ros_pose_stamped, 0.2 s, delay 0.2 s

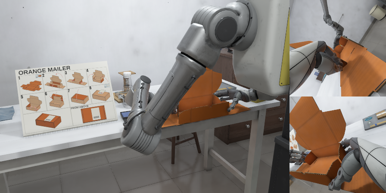R 478 -93 790, 0 90 -44, 100 2 3, 104, tips 8 -13 131, 27 132 124, 8 130 126, -13 119 128. L 508 154 783, 36 -53 -77, 22 85 -49, 0, tips 17 -42 135, 25 -54 136, 6 -54 135, -11 -55 131. Base. Camera -555 670 1263, 89 -31 -32, -34 -94 -3
right_pose: {position: {x: 0.4780, y: -0.0932, z: 0.7896}, orientation: {x: -0.590, y: -0.611, z: -0.378, w: 0.367}}
right_gripper: {position: 0.1037}
right_thumb: {thumb_x: 0.0085, thumb_y: -0.0132, thumb_z: 0.1307}
right_index: {index_x: 0.0269, index_y: 0.1316, index_z: 0.1235}
right_middle: {middle_x: 0.0082, middle_y: 0.1303, middle_z: 0.1263}
right_ring: {ring_x: -0.0131, ring_y: 0.1194, ring_z: 0.1279}
left_pose: {position: {x: 0.5077, y: 0.1536, z: 0.7834}, orientation: {x: 0.056, y: 0.938, z: -0.272, w: 0.208}}
left_gripper: {position: 0.0000}
left_thumb: {thumb_x: 0.0171, thumb_y: -0.0422, thumb_z: 0.1351}
left_index: {index_x: 0.0250, index_y: -0.0536, index_z: 0.1355}
left_middle: {middle_x: 0.0064, middle_y: -0.0538, middle_z: 0.1353}
left_ring: {ring_x: -0.0110, ring_y: -0.0554, ring_z: 0.1313}
base: {forward: 0.0000, left: 0.0000, turn_left: 0.000}

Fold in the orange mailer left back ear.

right_pose: {position: {x: 0.4765, y: -0.0929, z: 0.7858}, orientation: {x: -0.594, y: -0.607, z: -0.377, w: 0.371}}
right_thumb: {thumb_x: 0.0135, thumb_y: 0.0258, thumb_z: 0.1327}
right_index: {index_x: 0.0229, index_y: 0.1096, index_z: 0.1326}
right_middle: {middle_x: 0.0032, middle_y: 0.1063, middle_z: 0.1313}
right_ring: {ring_x: -0.0111, ring_y: 0.1104, ring_z: 0.1309}
left_pose: {position: {x: 0.4877, y: 0.1043, z: 0.7769}, orientation: {x: 0.042, y: 0.953, z: -0.174, w: 0.245}}
left_thumb: {thumb_x: 0.0180, thumb_y: -0.0475, thumb_z: 0.1338}
left_index: {index_x: 0.0241, index_y: -0.0529, index_z: 0.1348}
left_middle: {middle_x: 0.0064, middle_y: -0.0539, middle_z: 0.1348}
left_ring: {ring_x: -0.0110, ring_y: -0.0559, ring_z: 0.1313}
base: {forward: -0.0001, left: 0.0000, turn_left: 0.000}
